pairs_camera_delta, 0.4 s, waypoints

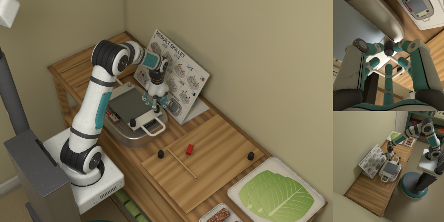R -46 -37 1892, -4 66 75, 43 69 -58, 42, tips 0 -28 147, 27 -9 146, 17 24 146, -16 24 147, -27 -9 146. Base. Camera 1556, 4 -66 -75

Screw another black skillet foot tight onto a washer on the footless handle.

position x=+7 y=+10 z=-56 rotation rx=+1.1 ry=-18.2 rz=-20.9 grip=-1 thumb thumb_x=+0 thumb_y=+0 thumb_z=+0 index index_x=+0 index_y=+0 index_z=+0 middle middle_x=+0 middle_y=+0 middle_z=+0 ring ring_x=+0 ring_y=+1 ring_z=+0 little little_x=+0 little_y=+0 little_z=+0 | base forward=+0 left=+0 turn_left=+0.0
